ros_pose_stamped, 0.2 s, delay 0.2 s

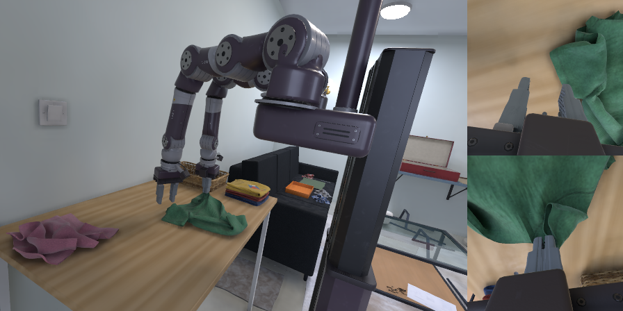R 420 -186 98, 1 -15 -99, 100 5 0, 2. L 472 27 106, 7 -3 -100, -46 -89 -1, 40. Base. Camera -33 670 463, 37 -91 -19, -91 -40 14
right_pose: {position: {x: 0.4202, y: -0.1858, z: 0.0984}, orientation: {x: 0.686, y: 0.723, z: -0.052, w: 0.056}}
right_gripper: {position: 0.0023}
left_pose: {position: {x: 0.4719, y: 0.0275, z: 0.1056}, orientation: {x: 0.971, y: -0.237, z: 0.040, w: 0.007}}
left_gripper: {position: 0.0397}
base: {forward: 0.0000, left: 0.0000, turn_left: 0.000}

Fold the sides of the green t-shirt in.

right_pose: {position: {x: 0.4216, y: -0.1932, z: 0.0982}, orientation: {x: 0.693, y: 0.717, z: -0.053, w: 0.057}}
right_gripper: {position: 0.0031}
left_pose: {position: {x: 0.4730, y: 0.0229, z: 0.1044}, orientation: {x: 0.975, y: -0.220, z: 0.037, w: 0.008}}
base: {forward: 0.0000, left: -0.0001, turn_left: 0.000}
